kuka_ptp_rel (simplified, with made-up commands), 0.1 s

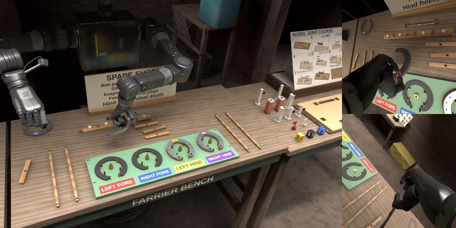R joints 100 68 -86 93 91 -66 6, 518 -360 301, 0 0 -100, 94 34 0, 19, tips 17 23 107, 17 71 108, 6 44 74, -10 40 66, -21 39 59. L joints 77 8 -80 81 87 -92 -69, 427 -23 132, 32 28 -91, 71 57 42, 7, tips 18 -31 107, 18 -63 109, 6 -45 63, -10 -43 56, -22 -42 51. Torso joints 380. Base. Camera 1362 -300 920, -72 37 -59, 40 91 7

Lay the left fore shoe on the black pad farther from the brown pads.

R: PTP_REL {A1 0.04, A2 -0.01, A3 0.01, A4 0.01, A5 0.00, A6 -0.05, A7 0.02}
R: GRIP(18.5)
L: PTP_REL {A1 0.07, A2 -0.76, A3 0.17, A4 -1.38, A5 -0.74, A6 1.17, A7 5.97}
L: GRIP(0.0)
